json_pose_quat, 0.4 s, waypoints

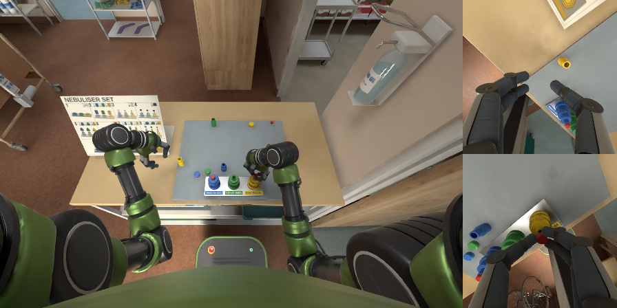R 404 -99 948, -2 -4 -100, -54 -84 4, 8, tips 0 -13 145, 12 11 146, -12 14 146. L 452 293 991, 0 0 -100, 72 -69 0, 33, tips 0 25 146, 12 -25 147, -12 -25 147. Base. Head 0 60. Camera 99 1 1652, 50 0 -87, 0 -100 0
{"right": {"position": [0.404, -0.099, 0.948], "rotation": [0.020, 0.959, -0.284, -0.003], "gripper": 0.008, "thumb": [0.000, -0.013, 0.145], "index": [0.012, 0.011, 0.146], "middle": [-0.012, 0.014, 0.146]}, "left": {"position": [0.452, 0.293, 0.991], "rotation": [0.002, 0.921, 0.391, -0.001], "gripper": 0.033, "thumb": [0.000, 0.025, 0.146], "index": [0.012, -0.025, 0.147], "middle": [-0.012, -0.025, 0.147]}, "base": [0.000, 0.000, 0.000], "head": [0.000, 1.050]}

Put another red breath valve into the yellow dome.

{"right": {"position": [0.404, -0.098, 0.945], "rotation": [0.025, 0.959, -0.283, -0.006], "gripper": 0.000, "thumb": [0.000, -0.009, 0.143], "index": [0.012, 0.010, 0.146], "middle": [-0.012, 0.007, 0.144]}, "left": {"gripper": 0.034, "thumb": [0.000, 0.026, 0.146], "middle": [-0.012, -0.024, 0.147]}, "head": [-0.002, 1.050]}
